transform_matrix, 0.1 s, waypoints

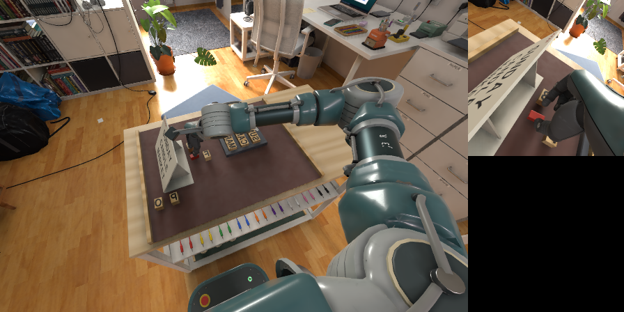R 526 -38 62, -2 21 -98, 99 13 1, 11, tips 15 28 125, 15 66 126, 7 44 75, -10 40 66, -22 39 59. Base. Camera 121 -30 549, 54 -21 -81, -36 -93 0
matrix: -0.127 0.992 -0.020 0.526 0.969 0.128 0.213 -0.038 0.213 0.007 -0.977 0.062; gripper: 0.011; thumb: 0.015 0.028 0.125; index: 0.015 0.066 0.126; middle: 0.007 0.044 0.075; ring: -0.010 0.040 0.066; little: -0.022 0.039 0.059
base: 0.000 0.000 0.000

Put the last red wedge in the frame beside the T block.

matrix: -0.121 0.992 -0.019 0.526 0.969 0.122 0.212 -0.038 0.213 0.007 -0.977 0.036; gripper: 0.010; thumb: 0.015 0.031 0.125; index: 0.015 0.064 0.125; ring: -0.010 0.041 0.065; little: -0.021 0.039 0.060
